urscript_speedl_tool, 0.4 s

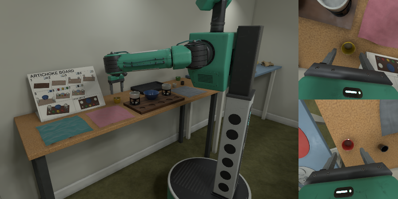R 494 403 1854, 0 100 -1, -85 0 -52, 75. L -238 434 1335, 0 100 0, -74 0 -68, 76. Base. Camera 523, 0 35 94, 100 1 0

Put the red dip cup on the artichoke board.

speedl(in_tool([0.000, -0.006, 0.089, 0.00, 0.00, 0.00]), a=5) # right
rq_move(81) # right
speedl(in_tool([-0.002, 0.000, 0.024, 0.00, 0.00, 0.00]), a=5) # left
rq_move(80) # left
set_base([0.000, 0.000, 0.000])
